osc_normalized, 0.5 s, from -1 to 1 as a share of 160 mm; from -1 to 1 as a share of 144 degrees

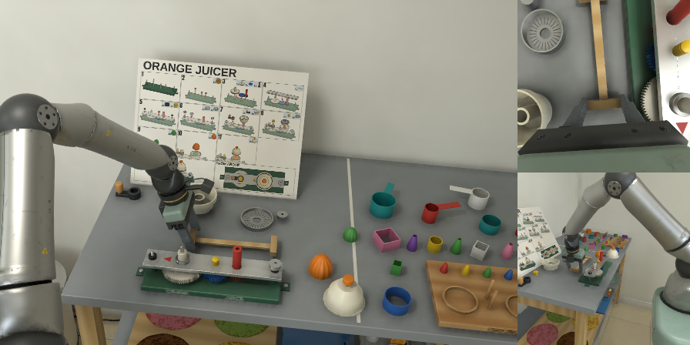R 560 -151 28, 0 -31 -95, -100 0 0, 59. Base. Camera -473 -351 990, 81 4 -59, 9 -99 5

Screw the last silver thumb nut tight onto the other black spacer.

[-0.001, 0.007, -0.066, 0.000, 0.000, -0.003, -0.31, 0.000, 0.000, 0.000]
